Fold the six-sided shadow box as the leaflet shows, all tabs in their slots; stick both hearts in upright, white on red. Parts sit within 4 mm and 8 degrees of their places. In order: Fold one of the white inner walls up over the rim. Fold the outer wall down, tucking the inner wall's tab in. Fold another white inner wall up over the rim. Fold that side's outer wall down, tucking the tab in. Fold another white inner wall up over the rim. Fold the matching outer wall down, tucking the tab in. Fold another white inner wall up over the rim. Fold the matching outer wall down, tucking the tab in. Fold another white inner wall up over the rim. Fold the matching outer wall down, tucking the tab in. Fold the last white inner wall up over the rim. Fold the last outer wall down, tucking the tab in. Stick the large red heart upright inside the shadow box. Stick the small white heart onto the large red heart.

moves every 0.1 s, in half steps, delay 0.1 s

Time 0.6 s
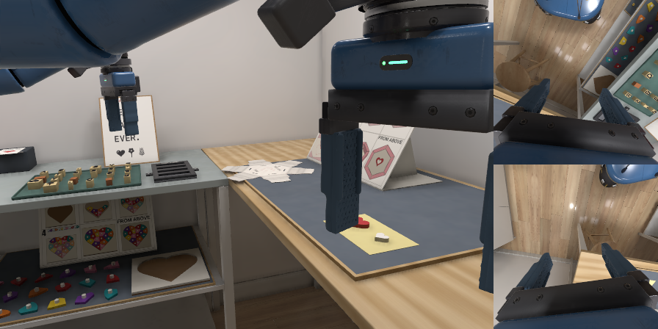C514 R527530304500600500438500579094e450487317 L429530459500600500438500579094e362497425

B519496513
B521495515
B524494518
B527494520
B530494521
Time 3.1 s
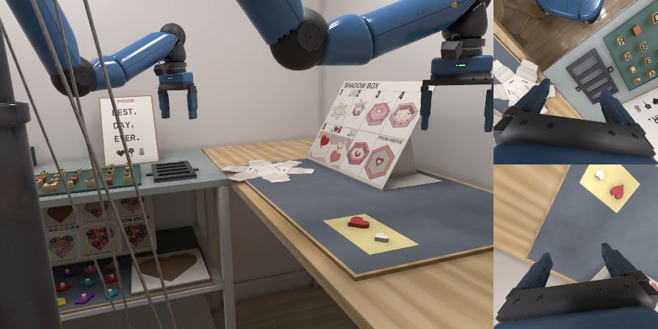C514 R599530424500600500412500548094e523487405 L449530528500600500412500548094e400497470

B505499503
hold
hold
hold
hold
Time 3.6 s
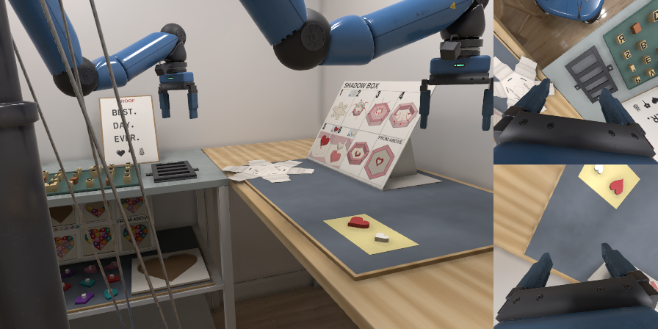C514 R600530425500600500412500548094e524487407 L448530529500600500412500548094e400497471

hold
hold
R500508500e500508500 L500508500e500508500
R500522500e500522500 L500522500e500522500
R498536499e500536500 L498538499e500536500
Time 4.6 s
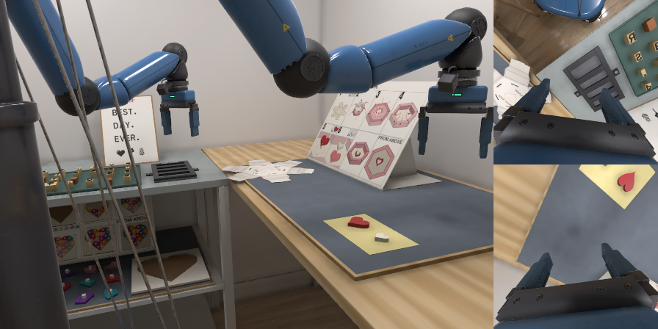C514 R600545425500600500412500548094e523501407 L449545529500600500412500548094e400510470

R498536499e500540500 L500536500e500540500
R498526499e502538501 L498526499e502538504
R500512500e502524501 L500510500e502524504
hold
R500498500
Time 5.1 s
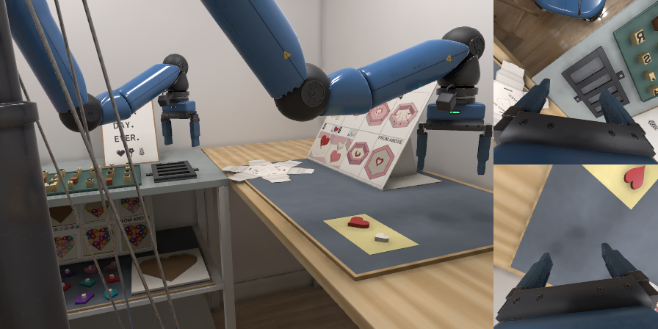C514 R600551425500600500412500548094e524508407 L449551529500600500412500548094e400518471

hold
hold
R464502532500512500460 L539502505506522490460
R425504564500524500460 L583504511511544479460
R412504575500528500460 L596504512513550475460
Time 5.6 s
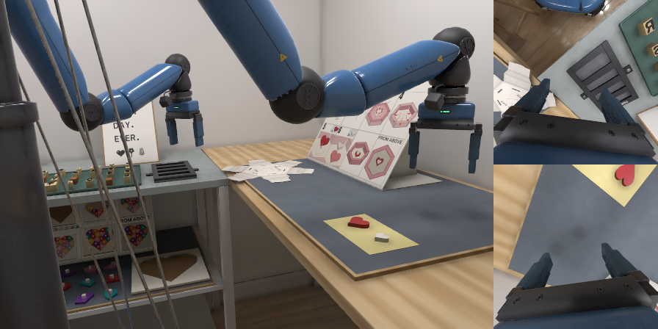C514 R592551432500600500417500555094e518511409 L457551530508600504421504562094e402517471

R413502576500528500500 L596502512514552473500
R413502576503528499500 L597500510512552472500
R414504574504528498460 L598500509512552472460
R414504574504528498460 L599500507514552473460
R413502576504528498474 L599500507514550473460
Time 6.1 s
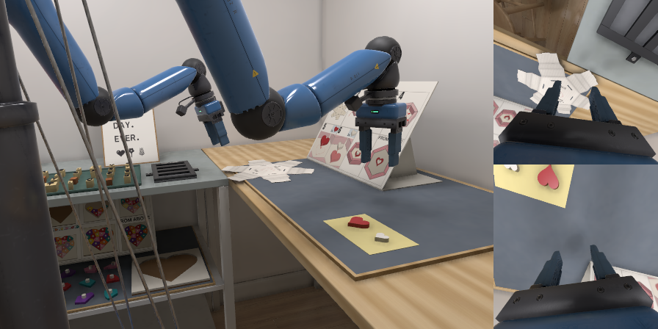C514 R568552453503600501435501576040e502518412 L484552533534594505462509592040e409514475

R413502576504528500500 L596500508514550473460
R413504576503528502500 L594500508514552473500
R413504576503528502500 L590504506513550475500
R412502575503528502500 L580516504512546477500
R413502573502528504500 L550542503508528484500
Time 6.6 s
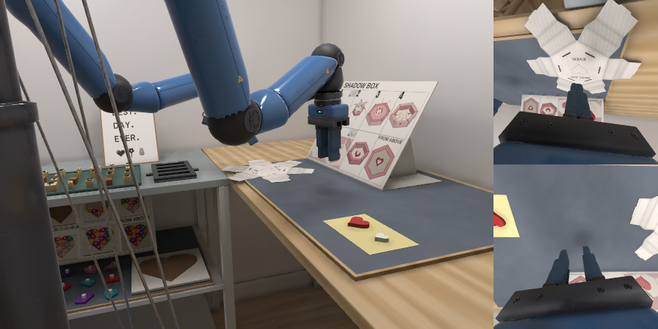C514 R544553474504600503457499590028e492519415 L509554535555584494510501600000e419506483

R415506572500528504500 L521560501
R421516567497526505500 L506544499
R432532557497522505500 L500514500
R458554533498512503500
R486566510
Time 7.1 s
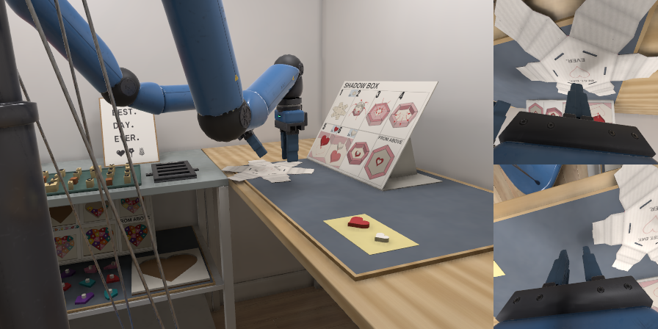C514 R526558490501600500477500597028e489519421 L512563535557582493513500599000e421504485

R498546499
hold
R500500500 L500500500
hold
hold
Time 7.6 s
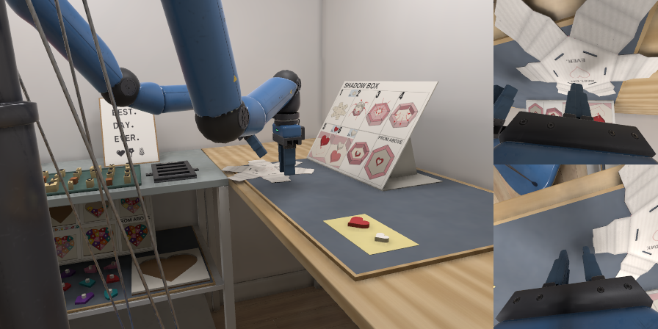C514 R525566490500600500477500597028e488519420 L512563535557582493513500599000e421504485

hold
R496524507 L499512502
R493546512 L496526502
R495540509 L496532502
R498522503 L496532502
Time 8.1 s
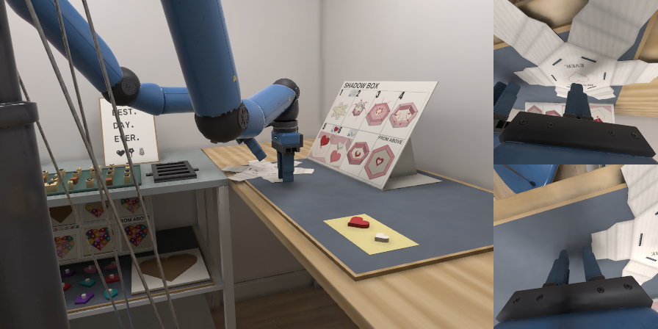C514 R524573492500600500477500597028e488519421 L511568535557582493513500599000e421504486

R498512499 L496526502
R498508499 L497520501
R500506500 L498514499
R500506500 L501512498
L502512501
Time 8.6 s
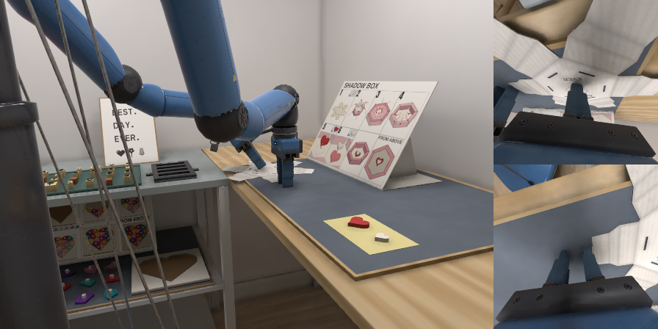C514 R524575492500600500477500597028e488519421 L511573536557582493513500599000e422502487

L502514501
R500506500
L500514500
hold
hold
R499504509
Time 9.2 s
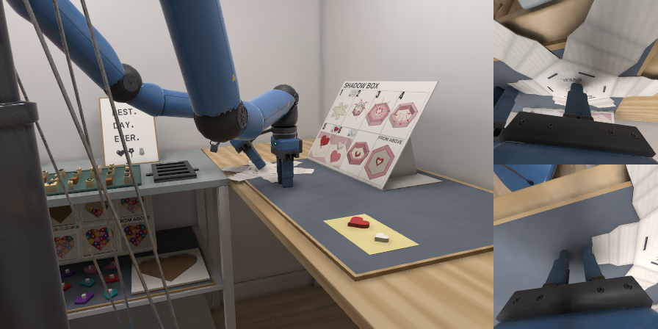C514 R524575492501600500477500597028e488519421 L511573536557582493513500599000e422502487

R497500517
R497490517
R501480510
R500474512
R498472518
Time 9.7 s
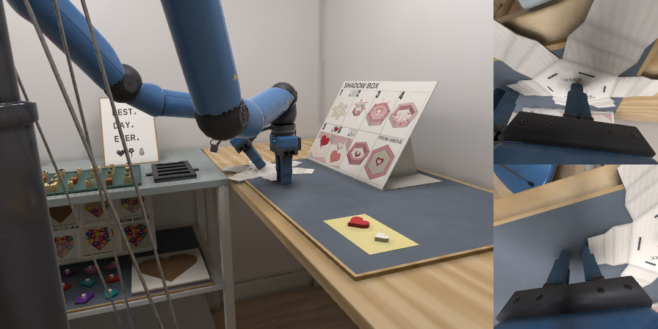C514 R524573493500600500477500597027e488518422 L511573536557582493513500599000e422502487

R496474526
R497480528
R498488522
R501496510
R506504487
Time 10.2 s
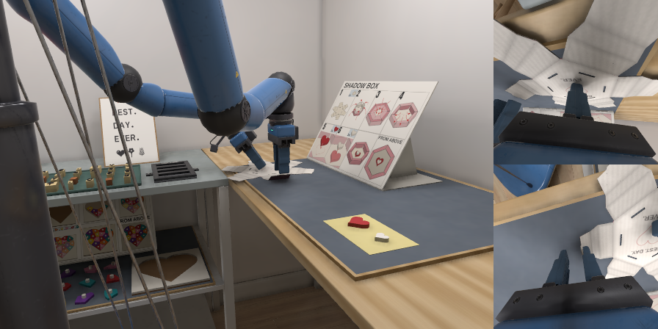C514 R522567498500600500477500597028e489517426 L511573536557582493513500599000e422502487

R509512470
R509524470
R507534481
R503534495
R501526510
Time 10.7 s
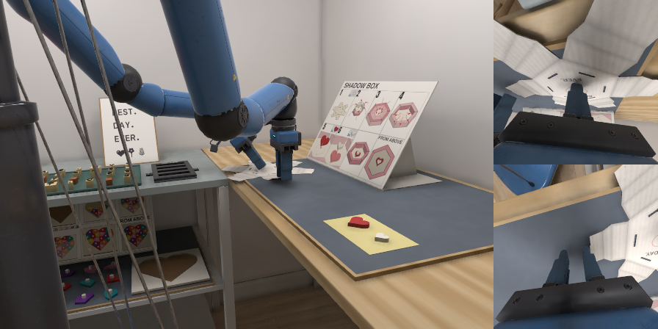C514 R524571492500600500477500597028e488518421 L511573536557582493513500599000e422502487

R497502520
R495482523
R496480526
R497490528
R496504526
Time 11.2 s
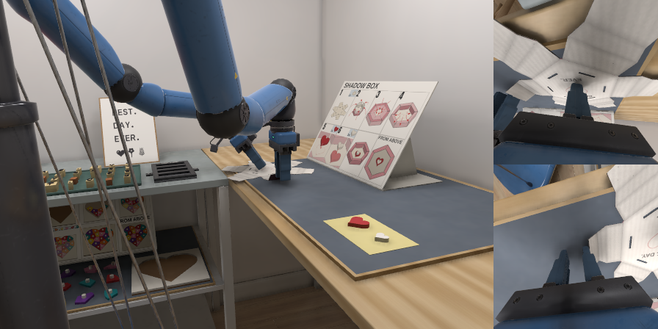C514 R523571497500600500477500597028e489517426 L511573536557582493513499599000e422502487

R497516520
R499518509
R502512504
R502496504
R502478508
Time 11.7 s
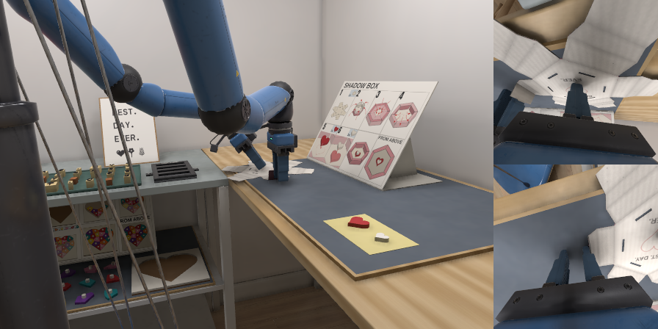C514 R522573500500600500477500597028e489516427 L511573536557582493513500599000e422502487

R498470515
R496468521
R495470530499500502500
R493476538
R494484541
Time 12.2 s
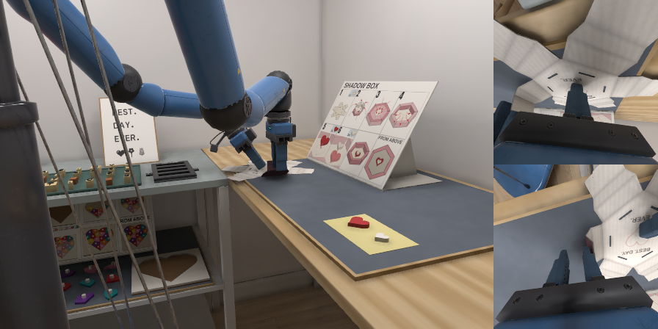C514 R521565504500600500477500597028e490515431 L511573536557582493513500599000e422502487

R492492540
R493498538
R494506536
R496516526
R499524513
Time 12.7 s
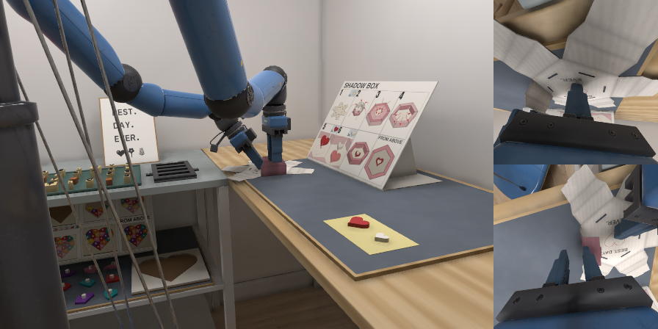C514 R519563515500600500477500597028e491509441 L511573536557582493513500599000e422502487

R502532501
R505534491500500500500
R506518487510500504500
R506500487522500506500
R506488487529500506500
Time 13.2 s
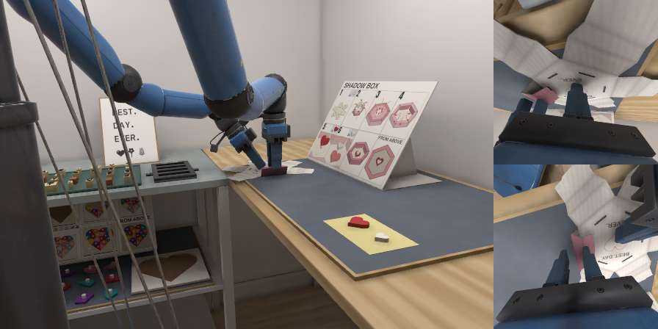C514 R519568514499600504477496597028e491511438 L511573536557582493513500599000e422502487

R505480491531500507500
R504486498520500505500
hold
hold
hold
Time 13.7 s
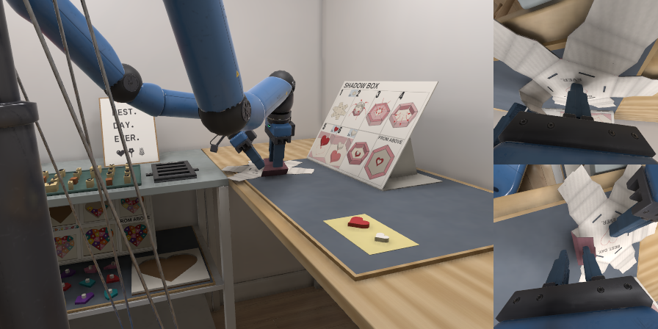C514 R519565512494597524478476594028e489517427 L511573536557582493513500599000e422502487

hold
hold
R502504504
hold
hold
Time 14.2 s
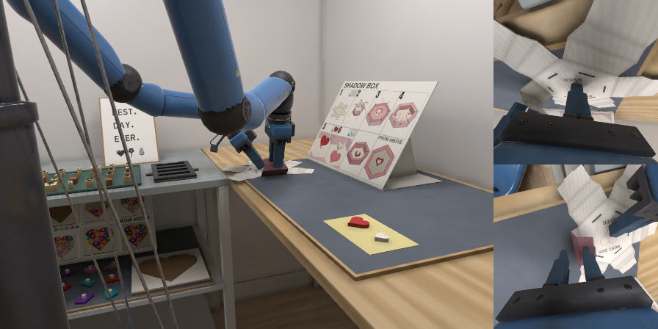C514 R519565512494597523478476595028e489516427 L511573536557582493513500599000e422502487

hold
R503510499511500502500
R504518498518500504500
R502524501518500504500
R501526510514502504500
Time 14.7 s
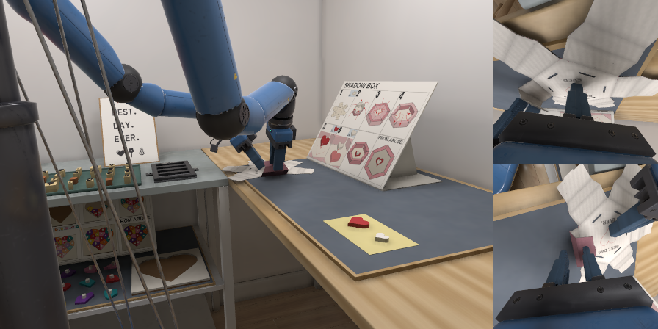C514 R520567512493594532478467592028e489518423 L511573536557582493513500599000e422502487

R498524518
R496520521496500500500
R495514523488500497500
R497508524482500496500
R498506522475500494500
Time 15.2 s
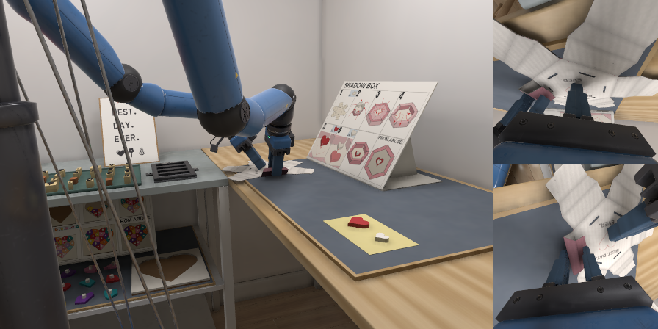C514 R518572516493595531479469593028e489517425 L511573536557582493513500599000e422502487

R498504518473500495500
R499500513471500494500
R499498509471500494497
R500500507482500496500
R502500504494500499509
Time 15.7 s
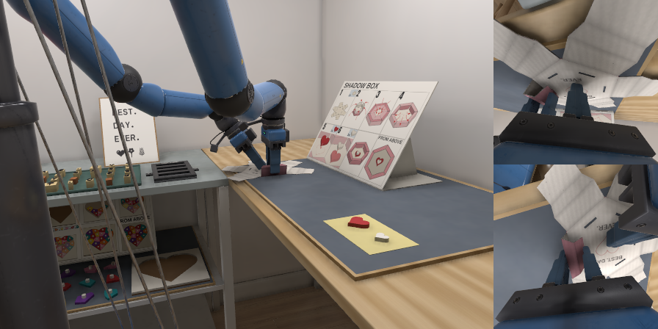C514 R518572520498600506478494597029e492509441 L511573536557582493513500599000e422502487

hold
hold
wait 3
R501502503500500500490
R501502503500500500490
R502502501500500500490
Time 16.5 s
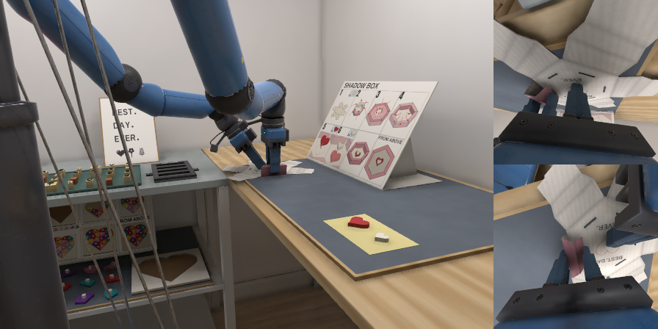C514 R518572520499600505478495597028e492508442 L511573536557582493513500599000e422502487

hold
R501504503500500500493
R501504503
hold
hold
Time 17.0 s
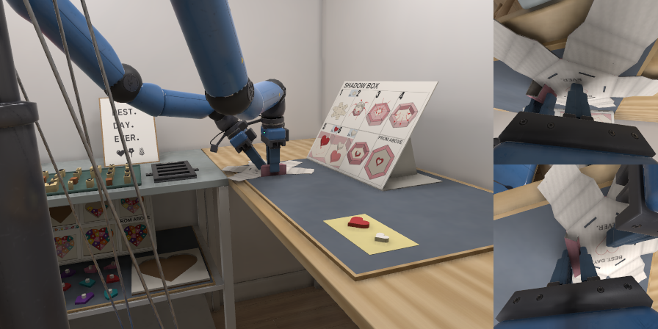C514 R518572520499600505478494597019e492509442 L511573536557582493513500599000e422502487

hold
hold
R501506503497500501500
R501512503494500499500
R501518503494500499500
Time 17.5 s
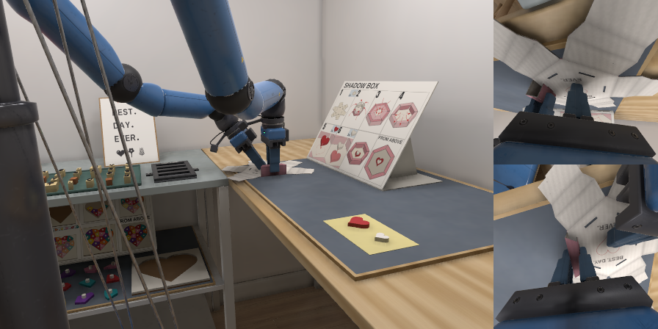C514 R518572520499600504478496597018e492508442 L511573536557582493513499599000e422502487

R501522503494500501500
R501522503496500500500 L501512498
L501504498
R502510501 L501496498
R502506501 L500488500
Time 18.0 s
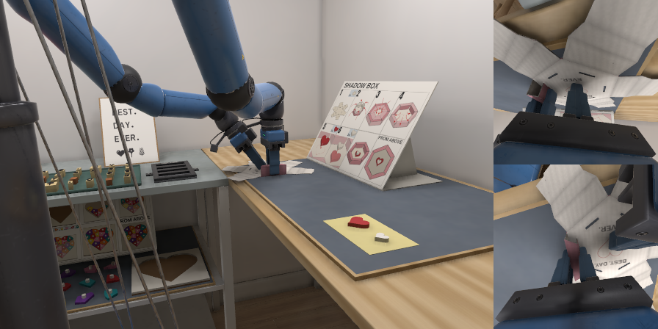C514 R518574520501600500477500597017e492507445 L511573535557582493513500599000e422503486

R508504498499492502500 L505484496
R520504491499476502500 L510490480
R531504484500462500500 L513494468
R541502479502448501500 L514498466
R547502482500436500500 L513498471
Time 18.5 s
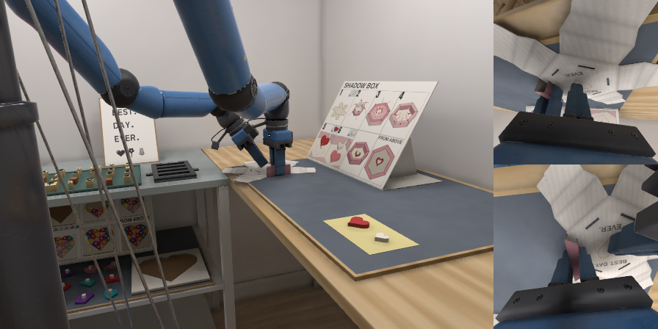C514 R522574518500600500457500590017e493507444 L512570531557582493513500599000e421505483

R544504494500428500500 L509500477
R537504509500428500500 L506502487
R529504522500432500500 L502502497
R519502526500442500500
R511502523500456500500
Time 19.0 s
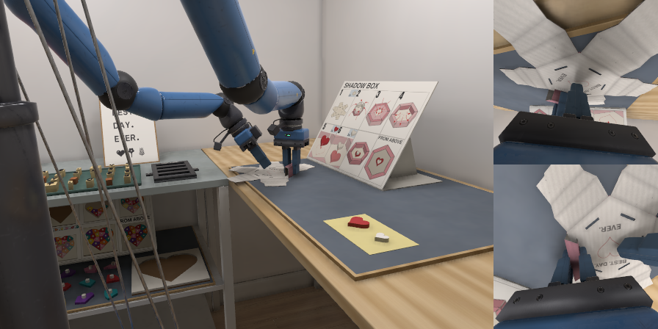C514 R532574519500600500411500546017e499503447 L514570526557582493513500599000e421506480

R507502516500470500500
hold
R499502502
hold
hold
R499502502501500498511
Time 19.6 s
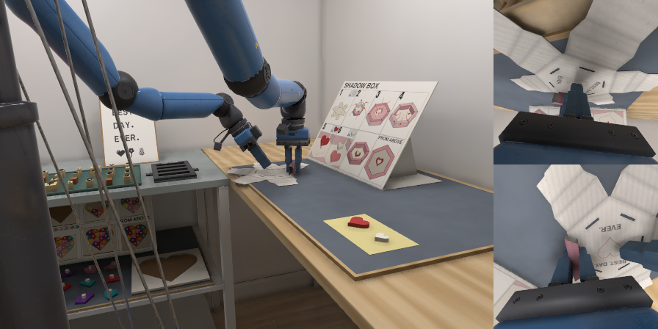C514 R534574522499600500404500529017e501500451 L514570526557582493513500599000e421506481

hold
hold
hold
hold
hold
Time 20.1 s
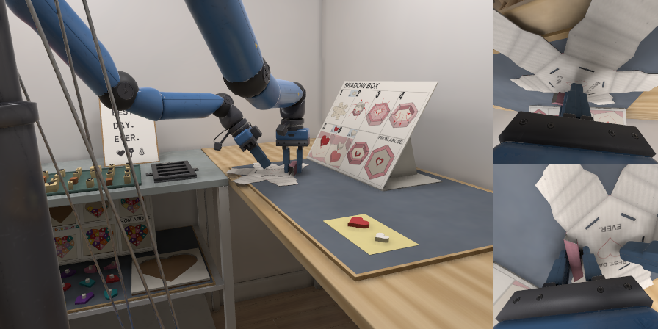C514 R533574522500600500404500529028e500500451 L514570527557582493513500599000e421506481

R496484488 L501500498
R490458466 L504504500
R489456446500518500500 L504508500
R489476427499546502500 L500508500
R490498417499568502500 L498510499
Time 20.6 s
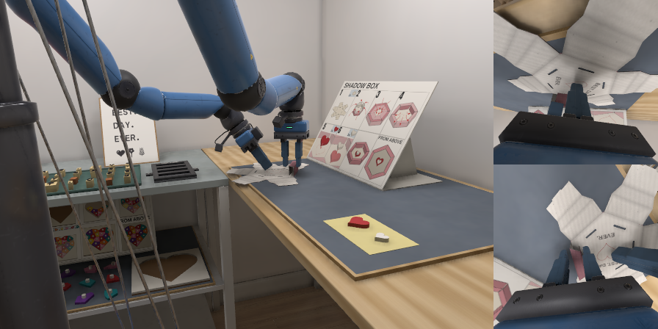C514 R532567513500600500408500539028e497507443 L515571527557582493513500599000e422506481

R493508413500578500500 L500512500
R493512413498582499500 L500510500
R491512412497582501500 L498510499
R493520423499572502500 L498514499
R495534443500554500500
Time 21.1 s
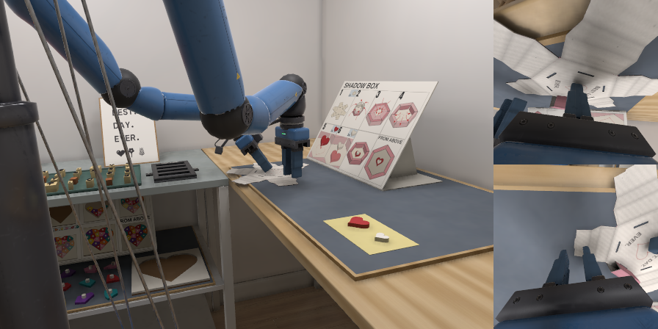C514 R529570488500600500463500593028e489519419 L515573527558581493513499599000e422505482

R498536466500534500500
R500526488
R501514498
hold
hold
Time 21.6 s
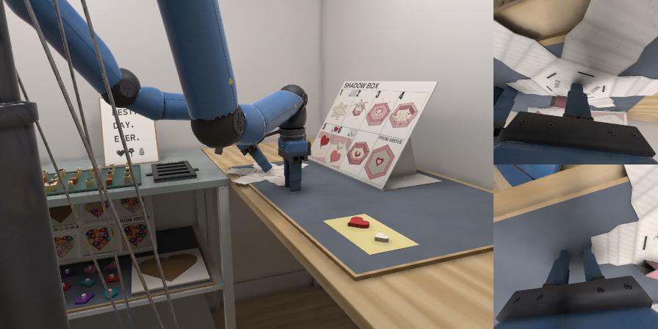C514 R528575483500600500478500598028e487520415 L515573527558581493513499599000e422505482

R501504510
R498502518
R498492518
R498482511
R499474513
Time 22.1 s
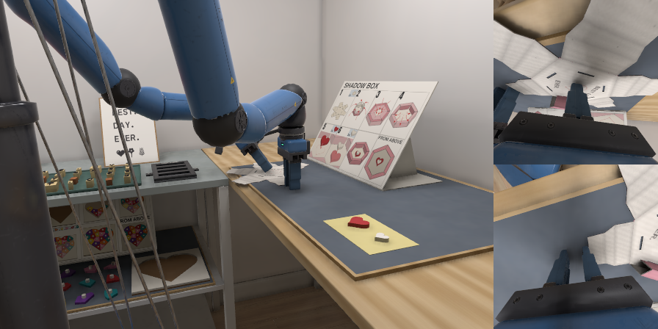C514 R528574484500600500478500598027e487520416 L515573527557582493513499599000e422505482

R497470520
R495474527
R494480532
R495488523
R499494509
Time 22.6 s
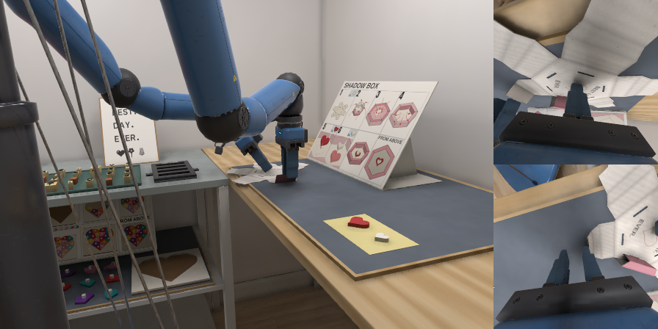C514 R527567489500600500478500597028e489519420 L515573527558581493513499599000e422505482

R505504489
R507514474
R508524472
R508532479
R503532495
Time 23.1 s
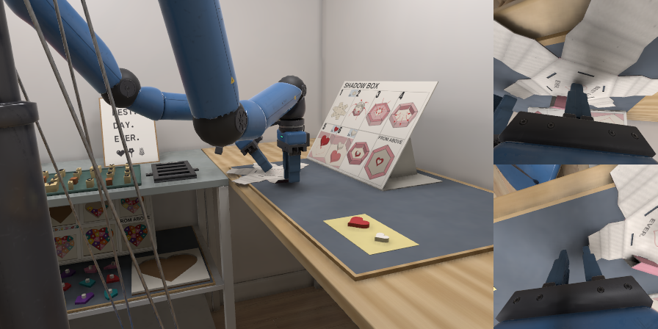C514 R528572484500600500477500597028e487520416 L515573527558581493513499599000e422505482

R499524509
R497502517
R496482521
R496480526
R495488527
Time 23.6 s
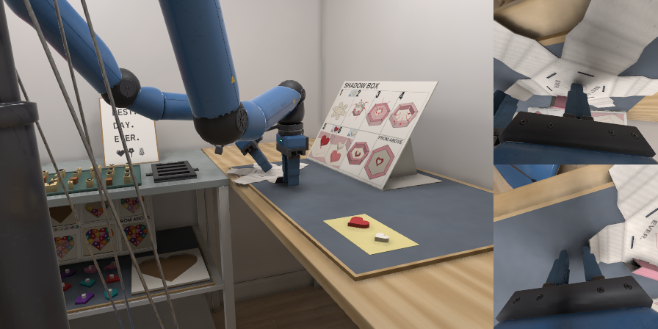C514 R527571488500600500477500597028e488519419 L515573527558581493513499599000e422505482

R497502524
R498516518
R499518509
R501512503
R501496503
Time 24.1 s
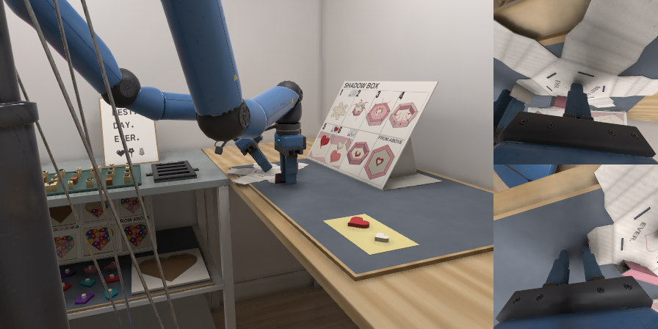C514 R527573491500600500477500597028e489518421 L515573527558581493513499599000e422505482

R500480507
R498470515
R496468521
R494470532
R493474538
